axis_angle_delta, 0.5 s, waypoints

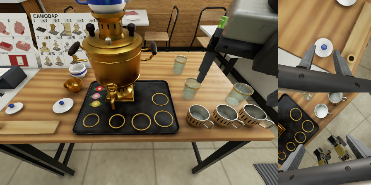R 271 -164 301, 22 -13 -97, -52 -85 0, 98. L 437 563 81, 14 -48 -87, -96 -27 0, 42. Base. Head 0 46. Camera 120 0 440, 69 0 -72, 0 -100 0

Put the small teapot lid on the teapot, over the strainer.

left position: 0.3 -1.3 -4.2; rotation: -0.13 0.34 -0.93 0.3
base: 0.0 0.0 0.0
